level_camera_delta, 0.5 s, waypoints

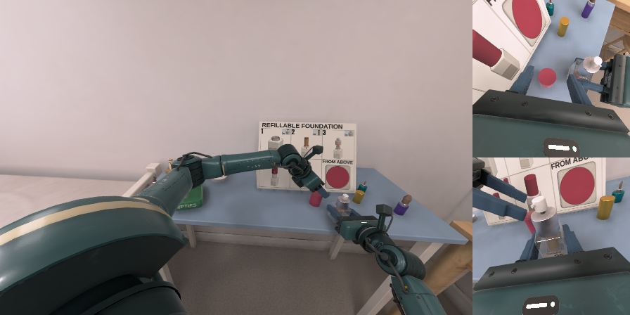R 356 412 406, -3 21 98, 100 0 3, 44. L 303 365 463, 69 70 17, 18 7 -98, 66. Base. Head 44 28. Camera 1211, 0 46 89, 100 0 0

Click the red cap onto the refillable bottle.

R500500500500499500477 L496510505494492490500 B500500500
